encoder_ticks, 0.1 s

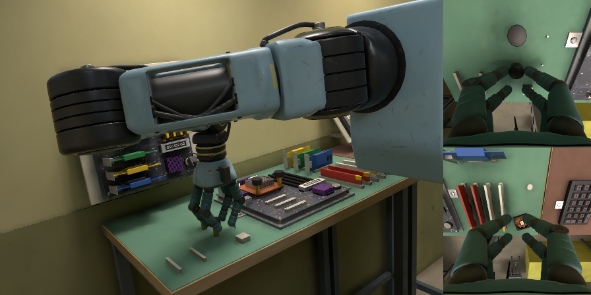R joints 99 82 -96 123 -87 92 -49, 385 -325 126, 0 0 -100, 0 -100 0, 16, tips 19 -16 131, 19 16 131, -19 16 131, -19 -17 131. L joints 87 68 -100 130 -99 81 -28, 364 229 41, 0 0 -100, 0 -100 0, 23, tips 19 19 131, 19 -21 131, -19 -17 131, -19 16 131. Torso joints 688. Base. Camera -227 592 350, 82 -54 -22, -57 -82 -11
3179,2982,958,3451,1057,3096,1491,16,19,-16,131,19,16,131,-19,16,131,-19,-17,131,3035,2827,914,3523,918,2969,1732,23,19,19,131,19,-21,131,-19,-17,131,-19,16,131,688,0,0,2048

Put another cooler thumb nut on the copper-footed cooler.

3179,2982,958,3451,1057,3097,1491,16,18,-16,131,19,17,131,-19,16,131,-19,-16,131,3034,2827,914,3522,917,2969,1732,5,19,7,127,19,-4,125,-19,-3,125,-19,1,125,688,0,0,2048
